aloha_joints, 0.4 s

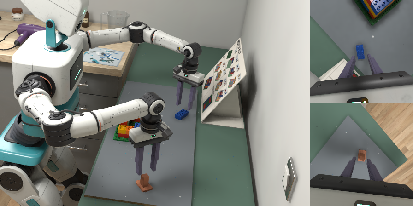R joints 110 59 -102 98 -79 94 -86, 465 -328 83, 0 0 -100, -82 -57 0, 45. L joints 100 24 -97 62 -80 92 -82, 584 177 64, -1 0 -100, -86 51 0, 48. Torso joints 287. Base. Camera 517 -1508 1024, -3 87 -50, 99 9 9
[1.744, 0.413, -1.687, 1.090, -1.404, 1.608, -1.440, 0.38, 1.917, 1.029, -1.779, 1.705, -1.382, 1.638, -1.509, 0.35, 0.287, 0.000, 0.000, 0.000]

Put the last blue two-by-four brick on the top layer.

[1.741, 0.411, -1.691, 1.091, -1.412, 1.598, -1.440, 0.38, 1.916, 1.029, -1.779, 1.704, -1.382, 1.638, -1.510, 0.35, 0.287, 0.000, 0.000, 0.000]
